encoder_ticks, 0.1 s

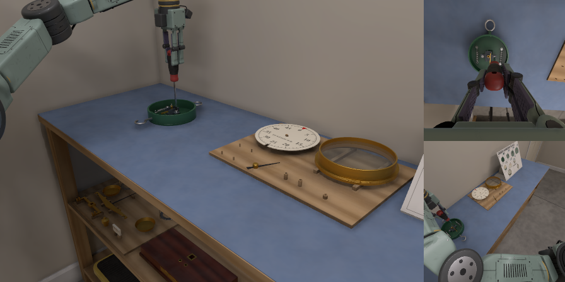R joints -48 110 84 57 76 106 -18, 819 194 206, 0 0 -100, 12 -99 0, 31. Torso joints 618. Base. Camera 201 -767 444, 56 71 -42, 77 -63 -3
1498,3304,3005,2693,2911,3253,1838,31,618,0,0,2048

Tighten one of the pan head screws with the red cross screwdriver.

1499,3293,2988,2693,2929,3260,2171,22,618,0,0,2048
